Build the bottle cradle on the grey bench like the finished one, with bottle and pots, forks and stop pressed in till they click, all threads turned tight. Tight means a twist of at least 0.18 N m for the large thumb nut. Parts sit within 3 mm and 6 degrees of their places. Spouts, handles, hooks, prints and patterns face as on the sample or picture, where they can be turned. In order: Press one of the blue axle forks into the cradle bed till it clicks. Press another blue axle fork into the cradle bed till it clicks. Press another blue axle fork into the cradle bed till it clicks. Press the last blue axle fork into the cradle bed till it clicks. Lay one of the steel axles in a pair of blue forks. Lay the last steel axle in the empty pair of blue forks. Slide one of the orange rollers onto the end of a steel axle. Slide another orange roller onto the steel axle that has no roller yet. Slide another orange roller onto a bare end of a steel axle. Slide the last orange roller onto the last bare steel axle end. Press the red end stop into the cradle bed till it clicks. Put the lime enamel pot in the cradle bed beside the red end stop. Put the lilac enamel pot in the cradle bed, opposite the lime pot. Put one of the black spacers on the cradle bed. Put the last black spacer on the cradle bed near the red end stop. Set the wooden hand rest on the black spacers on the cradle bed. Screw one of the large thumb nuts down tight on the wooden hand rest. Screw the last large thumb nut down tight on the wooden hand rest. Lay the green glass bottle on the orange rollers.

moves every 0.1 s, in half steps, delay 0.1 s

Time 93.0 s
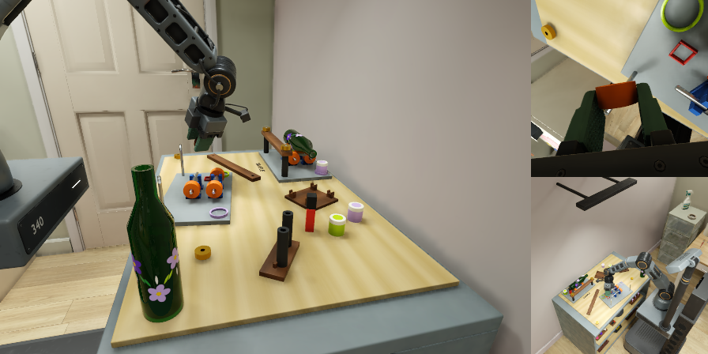C522 R453555435463586535556550434035e418456385

R503518482515474475500
R503518482515474475500
R503520484513472473500
R503520486513474475500
R503520488515474475500
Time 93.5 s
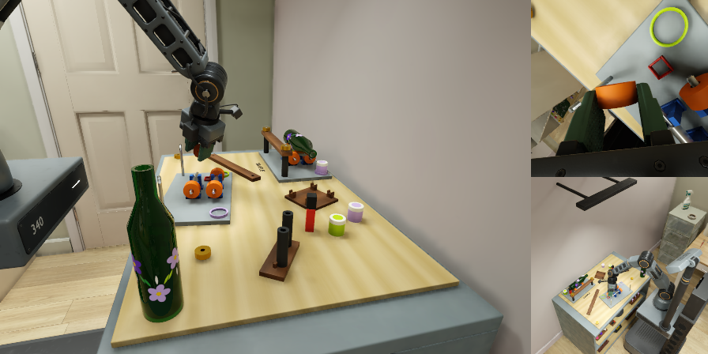C522 R454560430475589537580541456035e416454382

R501520488515474475500
R501520490513474473500
R499520490513474473500
R499520490515474475500
R500518492513476475500
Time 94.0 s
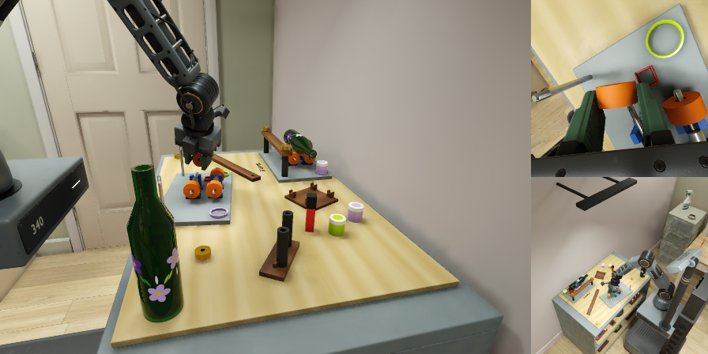C522 R455565427486589543595524481035e417454381

R502516494511478477500
R500514494509480481500
R500514494509482483500
R500512496509484483500
R500510498507486486500
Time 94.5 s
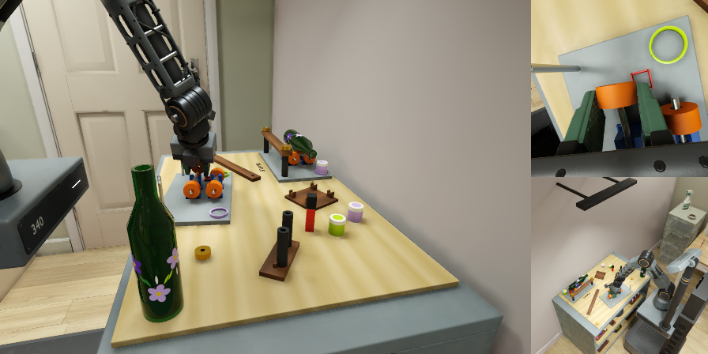C522 R455569425494586550600506502035e418455380

R500506498506490492500
hold
hold
R500500500
hold
R500504498
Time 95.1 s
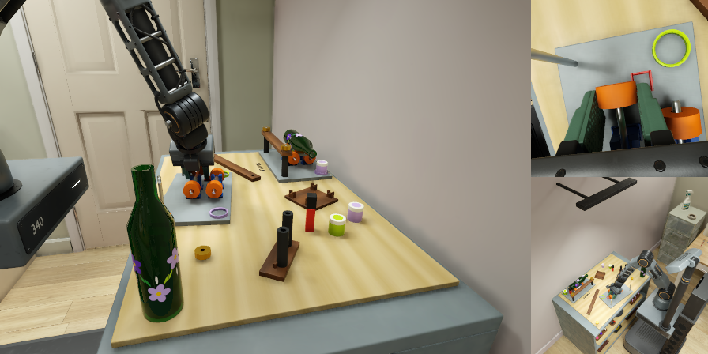C522 R455571425496585553600499509035e419455380

R502508498
R502508494
R501504490
R499500488
R501500488
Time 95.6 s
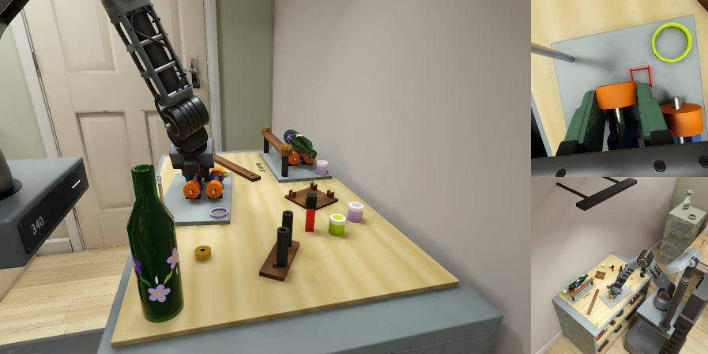C522 R455572424496585553600499509035e420456380

R501500488
R501500488
R501498488
R501500488
R501500488
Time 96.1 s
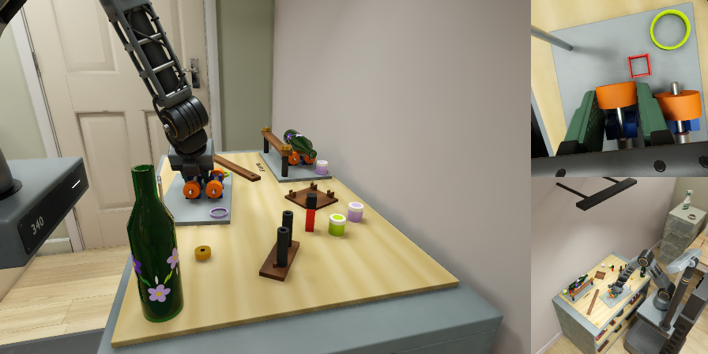C522 R455572420496585553600499509035e420456378

R501500488
R501498488
R501500488
R501500490
hold
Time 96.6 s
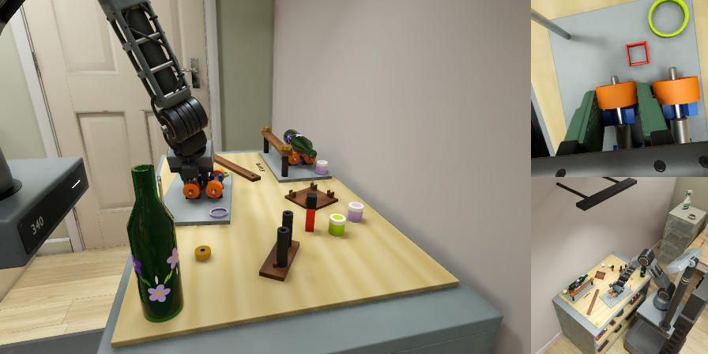C522 R455572417496585553600499509035e421455376

hold
hold
R500500500500500500510
R500500500500500500504
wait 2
R500494496
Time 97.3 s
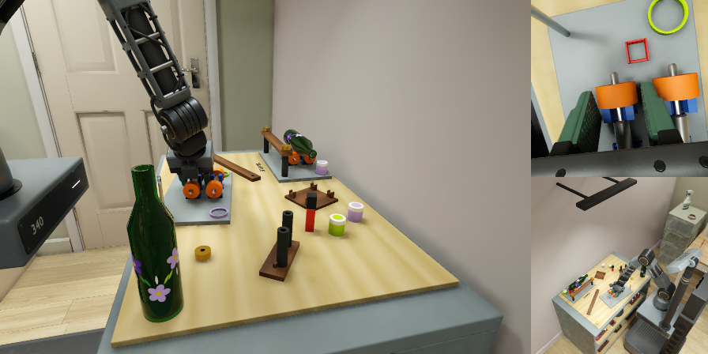C522 R455572417496585553600500509039e421455376

R501480490
R505464482
R512450471498502500500
R528446462494504498500
R553452453488506499500
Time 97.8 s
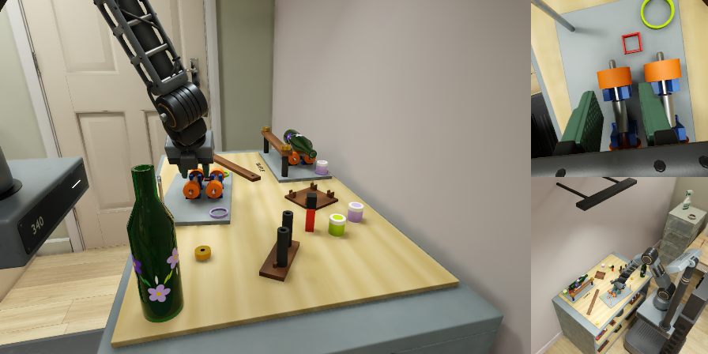C522 R457564412496585552600499508039e417451373

R577464446482508499500
R591474443476510499500
R595482445472512500493
R597490446468512500500
R599494444468512502500
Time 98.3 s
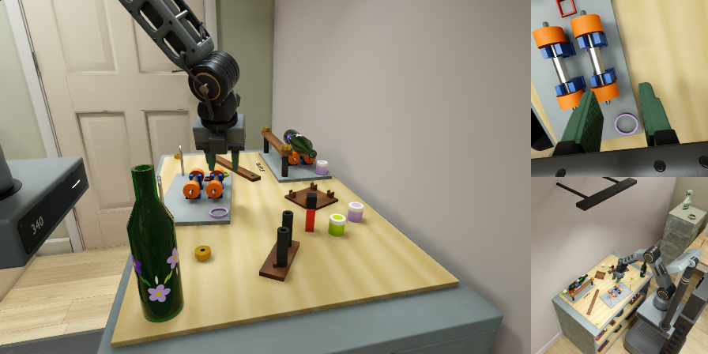C522 R478556398501594535600500500039e417451367

R599496444468512502500
R599500444470512500500
R599504444472510500500
R595506447476508501500
R589508447480506501500
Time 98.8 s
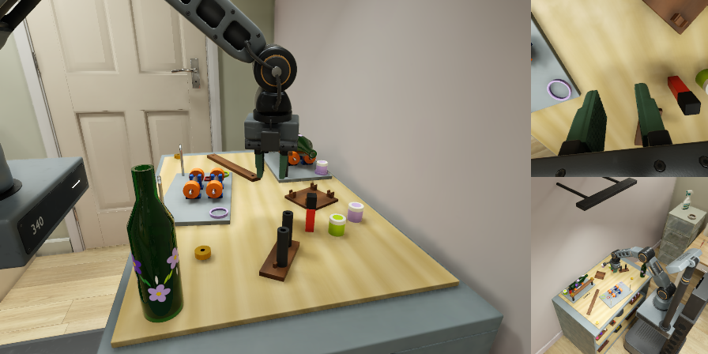C522 R503555383501600509599500490032e429461367

R579508453486504501500
R560508463492502500500
R541506474
R519504489
R506502498500500498500
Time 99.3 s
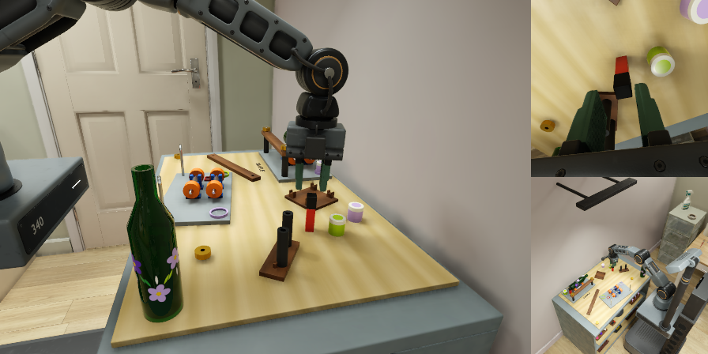C522 R519556373500600500599500487032e441475365

hold
hold
hold
R500518500
R502534500500498500500
